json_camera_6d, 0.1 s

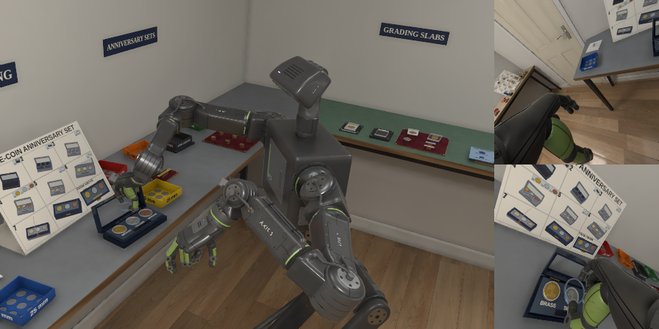R -384 136 1551, -8 89 45, -69 -37 62, 26, tips 17 18 107, 17 74 108, 6 45 63, -10 43 56, -22 42 51. L -130 239 1164, -6 89 45, 97 -5 23, 77, tips 15 -1 125, 24 -93 125, 6 -93 126, -10 -40 66, -22 -39 60. Base. Camera 944, 6 -89 -45
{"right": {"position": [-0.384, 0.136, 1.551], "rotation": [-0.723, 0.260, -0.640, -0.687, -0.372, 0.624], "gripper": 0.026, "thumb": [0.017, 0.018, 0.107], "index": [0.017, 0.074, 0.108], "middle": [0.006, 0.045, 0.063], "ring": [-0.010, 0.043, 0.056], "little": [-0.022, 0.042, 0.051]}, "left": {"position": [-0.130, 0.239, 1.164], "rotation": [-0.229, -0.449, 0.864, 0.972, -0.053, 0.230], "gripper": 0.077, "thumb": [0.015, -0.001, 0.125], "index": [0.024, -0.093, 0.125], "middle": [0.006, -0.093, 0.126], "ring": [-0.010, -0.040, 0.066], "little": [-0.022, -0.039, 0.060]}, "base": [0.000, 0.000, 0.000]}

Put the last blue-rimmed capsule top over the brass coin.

{"right": {"position": [-0.376, 0.178, 1.554], "rotation": [-0.796, 0.217, -0.565, -0.601, -0.393, 0.696], "gripper": 0.011, "thumb": [0.017, 0.022, 0.105], "index": [0.017, 0.068, 0.106], "middle": [0.006, 0.045, 0.063], "ring": [-0.010, 0.043, 0.056], "little": [-0.021, 0.042, 0.051]}, "left": {"position": [-0.130, 0.238, 1.165], "rotation": [-0.229, -0.447, 0.865, 0.972, -0.053, 0.230], "gripper": 0.076, "thumb": [0.015, -0.001, 0.125], "index": [0.024, -0.092, 0.125], "middle": [0.006, -0.093, 0.126], "ring": [-0.010, -0.040, 0.066], "little": [-0.022, -0.039, 0.059]}, "base": [0.000, 0.000, 0.000]}
